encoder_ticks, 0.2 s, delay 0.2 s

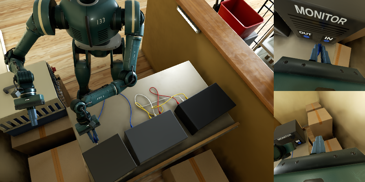R joints 25 43 -20 122 29 -60 26, 558 -229 982, 88 23 -42, 25 -97 0, 0. L joints 51 -4 -57 68 0 -95 78, 596 21 826, 56 32 -77, 49 -87 -1, 11. Torso joints 353. Base. Camera 853 164 1834, -47 7 -88, 4 100 6
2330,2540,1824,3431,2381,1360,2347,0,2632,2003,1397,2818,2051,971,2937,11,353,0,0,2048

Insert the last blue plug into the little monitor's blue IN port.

2329,2540,1824,3431,2381,1360,2347,0,2642,1979,1399,2762,2053,999,2937,1,353,0,0,2048
